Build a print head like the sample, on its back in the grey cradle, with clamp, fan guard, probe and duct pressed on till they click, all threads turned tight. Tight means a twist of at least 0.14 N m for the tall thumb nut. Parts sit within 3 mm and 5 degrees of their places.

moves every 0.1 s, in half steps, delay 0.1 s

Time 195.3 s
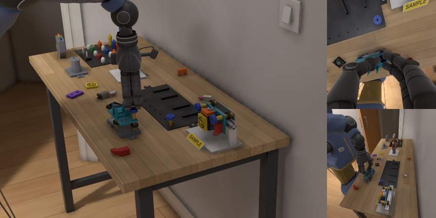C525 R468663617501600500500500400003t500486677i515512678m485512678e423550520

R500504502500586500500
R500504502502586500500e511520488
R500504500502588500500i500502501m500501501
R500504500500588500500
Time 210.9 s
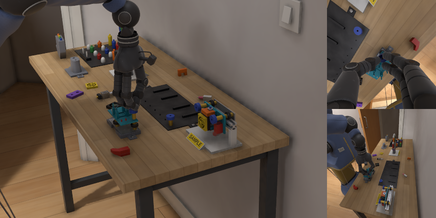C525 R468663617500600499446499416003t500486677i515512678m485512678e425552520

R500504500500530498500m500502502
R500504500502564500500e506514490
R500504500502582500500i500503501
R500504500500584500500m500502501
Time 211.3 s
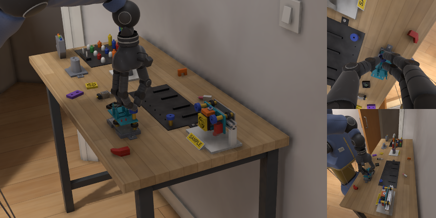C525 R469663617500600500423500436003t500486677i515512678m485512678e425553519

R500506500500558500500
R498504500500526498500i500503501
Rm500502501
hold
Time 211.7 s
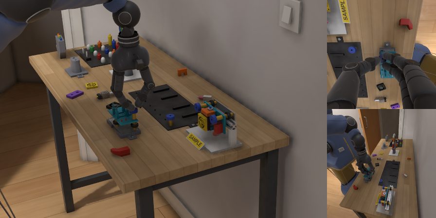C525 R469663617500600500406500465003t500486677i515512678m485512678e426555518

hold
R498498502
R498492502500498500500e496494500
R498490502500472500500m500502501e494490502
R496492504500438500500i500501500m500501500e494492502
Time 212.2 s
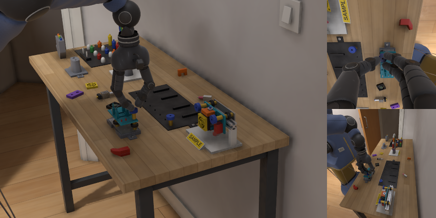C525 R469662617500600500410500457005t500486677i515515679m485514679e425554518

R496496504500420500500i500498499m500499499e496494504
R496496504500416498500
R496496504500416498500
R496498502498416500500e494490504
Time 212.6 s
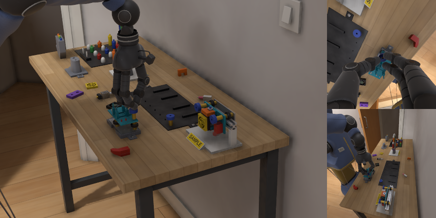C525 R468662617500600500445500417004t500486677i515514678m485513678e424552519

R496498502498416500500i500499500
R494496502500416500500e492490502
R494498502500416500500
R496498502500416500500
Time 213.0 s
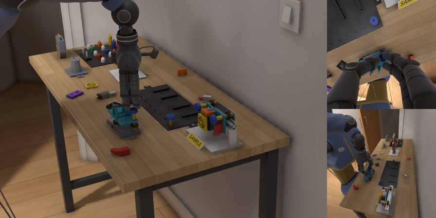C525 R468662617500600500513500401004t500486677i515513678m485513678e422549520

R496498500500416500500e492490502
R496498500500418500500
R494502502500446498500
R496512500
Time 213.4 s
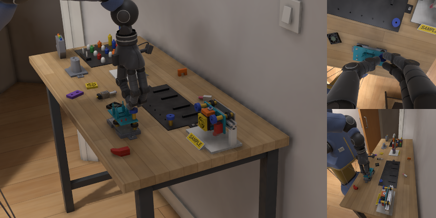C525 R467662617500600500561500421004t500486677i515513678m485513678e421546521

R500510500500524500500
R500504502500562500500e510514496
R500504504500582500500
R500504504500586500500i500502501e512518493
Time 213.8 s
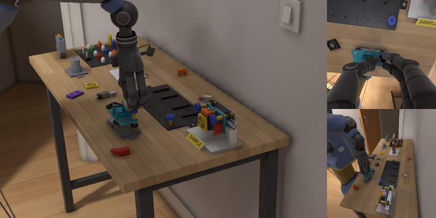C525 R468664617501600499531499405003t500486677i515511677m485512677e422548521

R500504502502586500500i500503501
R500504502502588500500m500500501e510518490
R500504500502588500500
R500504502500586500500
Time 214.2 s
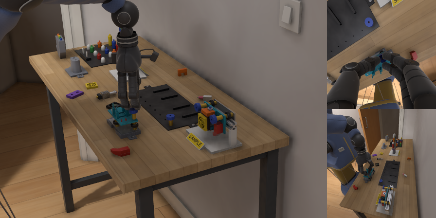C525 R468663617500600500476500403003t500486677i515511677m485512677e424550520

R500504502500586500500i500504502m500501502e510518492
R500504500500586500500
R500504500500586500500e509518488
R500504500502584500500
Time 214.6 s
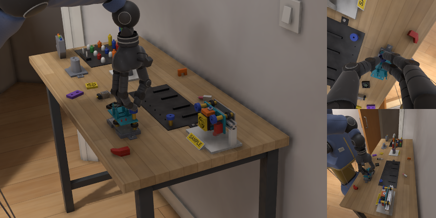C525 R468663617500600499423499436003t500486677i515512678m485511678e425553519

R500498500500558500500m500502501
R498492500m500503501
R498490504500478498500i500503501e494494498
R496492504500440498500i500501500m500501500e492488500
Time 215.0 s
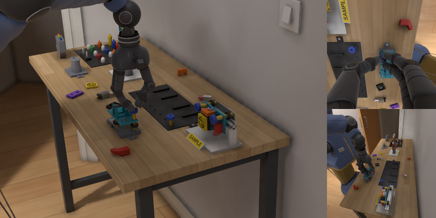C525 R469663617500600500410500457005t500486677i515515679m485514679e426554518

R496494504500420498500i500498499m500499499e494490502
R496498504500416500500
R496498502500416500500
R496496502500416500500e492490504
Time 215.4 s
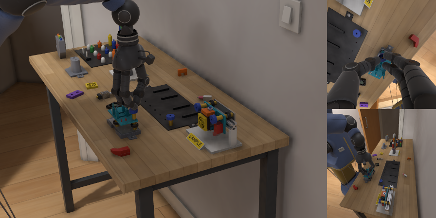C525 R468662617500600500444500417004t500486677i515513678m485513678e425552519

R496496502498416500500
R494496504498416498500
R494498504500416500500e494492500
R496498500500416500500
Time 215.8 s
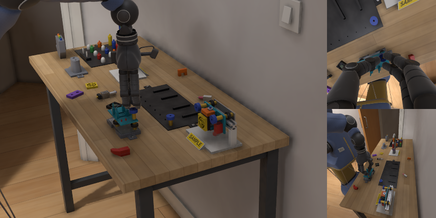C525 R468662618500600500505500400004t500486677i515513678m485513678e423549520

R496498500500416500500e492490500
R494498500500418500500
R496502500500444500500
R498510500500480500500
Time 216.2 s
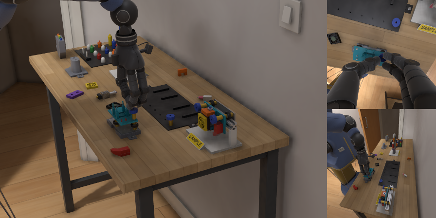C525 R467663617500600500563500423004t500486677i515513678m485513678e421547521

R500510502500526500500
R498504502500564500500e510514496
R498504502500582500500
R500504504500586500500e512518495
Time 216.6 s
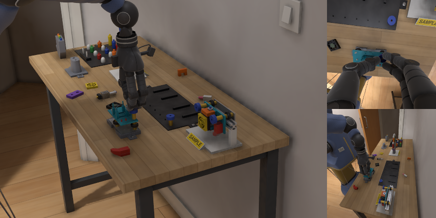C525 R468664617500600500531499405003t500486677i515512678m485512677e422548521

R500504502500586500500m500500501
R500504502502586500500e510518490
R500504502502586500500i500502501
R500504502500586500500
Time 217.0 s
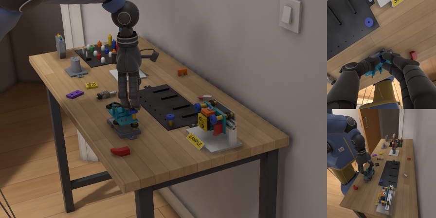C525 R468663617500600500476500403003t500486677i515512678m485512678e424550520

R500504502500588500500e510520492
R500504500502588500500
R500504500502586500500e509518488
R500504500500584500500
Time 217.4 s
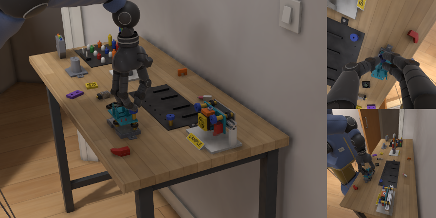C525 R469664617500600500418500443003t500486677i515511678m485512678e426554518

R500498502500558498500i500503502m500501502
R498490502500522498500
R498490502500478500500
R496492504500440500500i500500499m500500499e494492502
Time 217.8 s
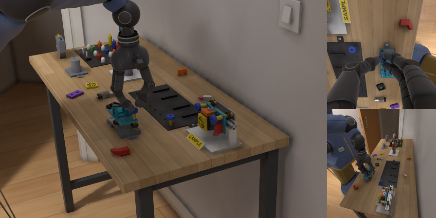C525 R469663617500600500410500457005t500486677i515514679m485513680e426554518

R496496504500420500500i500499499e492488504
R496496504500416498500
R496496504500416498500
R496496502498416500500i500499500e494490504
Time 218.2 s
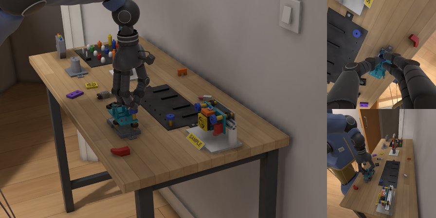C525 R468662617500600500444500417004t500486677i515513678m485513678e424552519

R496498502498416500500
R494498502500416500500e492490502
R494498502500416500500
R494496502500416500500
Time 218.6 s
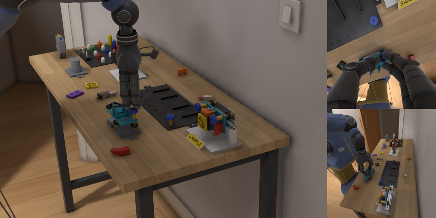C525 R468662617500600500505500400004t500486677i515513678m485513678e423549520

R496498500500416500500e492492502
R496498500500418500500
R496502502500444498500
R498512500
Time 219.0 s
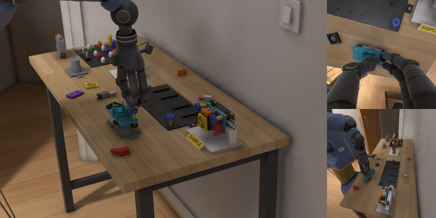C525 R467662617500600500561500421004t500486677i515512678m485513678e421547521

R498510500500524500500
R498504502500564502500e510512496
R500504502500582502500
R500504502500586500500i500502501
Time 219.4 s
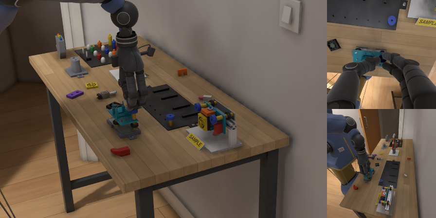C525 R468664617500600500532500405003t500486677i515511678m485513678e422548521

R500504502500588500500e512520491
R500504502502586500500i500503501m500500501
R500504502500586500500e510518490
R500504502500584500500i500504501
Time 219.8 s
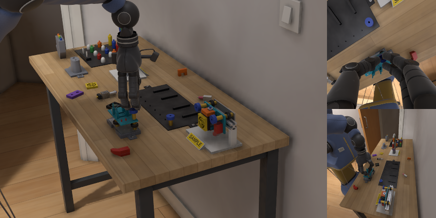C525 R468664617500600500477500403003t500486677i515511678m485512678e424551520

R500504502500558500500
R498504502500526500500
hold
hold
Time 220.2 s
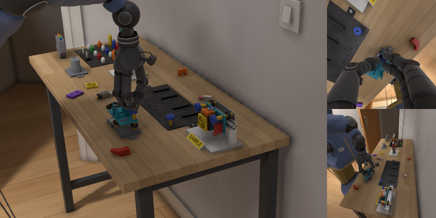C525 R468664617500600499445499416003t500486677i515512678m485512678e425553520

R498504502500536498500e504508492
R500504500502572498500i500503502m500502502
R500504500502584500500e509518488
R500504500500580500500
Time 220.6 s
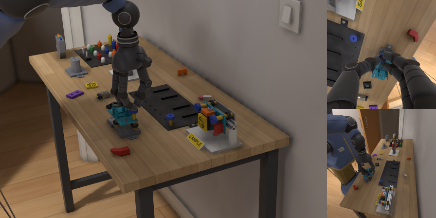C525 R469664617500600500421500439003t500486677i515512678m485512678e426553519

R500504500500552500500
hold
Ri500504501m500502501
hold
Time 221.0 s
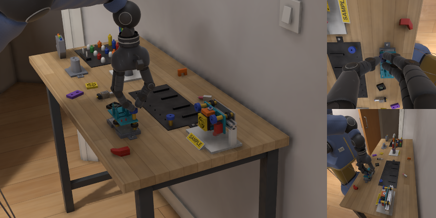C525 R469663617500600500406500465003t500486677i515512678m485512678e426555518

R498504502
R498496502m500502501
R498490502500496498500
R496490502500466498500i500502501m500502501e494492502
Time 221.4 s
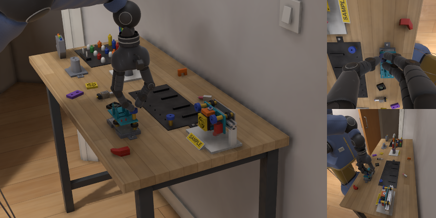C525 R469663617500600500406500465005t500486677i515515679m485513679e426555518

R496492504498434500500i500498500m500500499e494488504
R496494504498418500500i500497499m500499499e494488506
R496498504500416500500
R496498504500416500500
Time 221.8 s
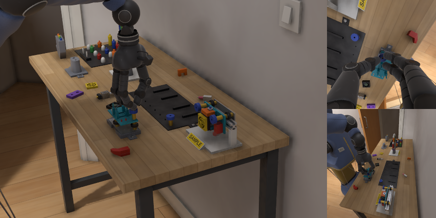C525 R469662617500600499434499424005t500486677i515514679m485513678e425552519

R496496502500416500500e492490502
R494496502500416498500
R494496502500416498500
R496498502500416500500e494490504
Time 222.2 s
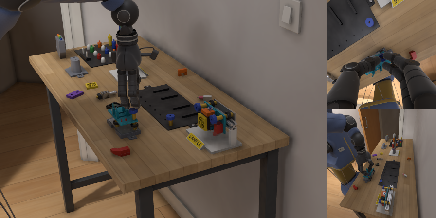C525 R468662617500600500500500400004t500486677i515513678m485513678e423550520

R496498502498416500500
R494498502498416500500
R494500500500422500500e494494500
R496506500500452500500
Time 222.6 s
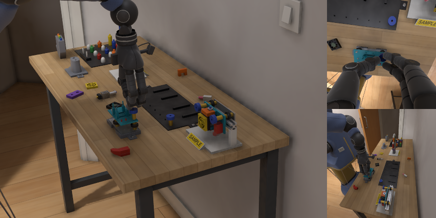C525 R467662617500600499553499415004t500486677i515513678m485513678e421547521

R498510500500488500500
R500508502500534500500
R500504502502568500500
R500504502502584500500e510520490
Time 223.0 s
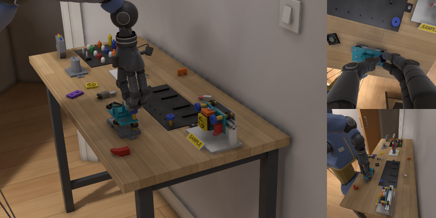C525 R467664617500600499550499413004t500486677i515512678m485513678e422547521

R500502502500586500500
R500502504500586500500m500500501
R500502502500586500500i500502501e512520491
R500504500502588500500
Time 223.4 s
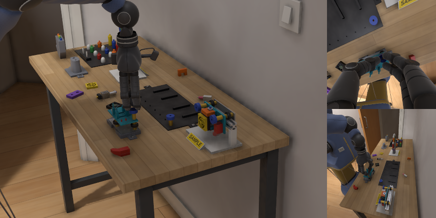C525 R468664617500600499489499401003t500486677i515512678m485513678e424550520

R500502502502586500500i500502501e510518490
R500502502500586500500
R500504502500588500500e510516494
R500504500500588500500i500502501
